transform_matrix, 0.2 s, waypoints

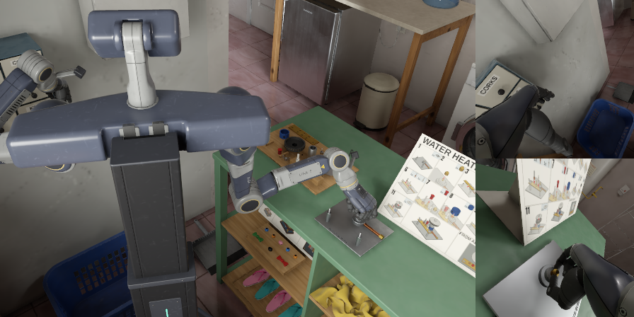R 92 -644 30, 1 0 -100, -69 -72 0, 3, tips 18 34 105, 18 59 108, 6 44 64, -10 41 57, -22 41 52. L 402 259 339, 0 0 -100, -100 0 0, 96, tips 15 12 123, 21 -106 124, 4 -106 125, -13 -107 122, -28 -102 104. Base. Camera -824 -51 1102, 76 -15 -64, -17 -98 2
right matrix: 0.719 -0.695 0.006 0.092 -0.695 -0.719 0.001 -0.644 0.004 -0.004 -1.000 0.030; gripper: 0.003; thumb: 0.018 0.034 0.105; index: 0.018 0.059 0.108; middle: 0.006 0.044 0.064; ring: -0.010 0.041 0.057; little: -0.022 0.041 0.052
left matrix: 0.000 -1.000 -0.003 0.402 -1.000 0.000 0.000 0.259 0.000 0.003 -1.000 0.339; gripper: 0.096; thumb: 0.015 0.012 0.123; index: 0.021 -0.106 0.124; middle: 0.004 -0.106 0.125; ring: -0.013 -0.107 0.122; little: -0.028 -0.102 0.104
base: 0.000 0.000 0.000

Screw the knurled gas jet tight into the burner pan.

right matrix: 0.350 -0.937 -0.003 0.094 -0.937 -0.350 0.003 -0.642 -0.004 0.002 -1.000 0.031; gripper: 0.000; thumb: 0.018 0.038 0.104; index: 0.019 0.053 0.105; middle: 0.007 0.044 0.063; ring: -0.010 0.041 0.058; little: -0.021 0.041 0.051
left matrix: 0.000 -1.000 -0.002 0.402 -1.000 0.000 -0.001 0.259 0.001 0.002 -1.000 0.339; little: -0.028 -0.104 0.102
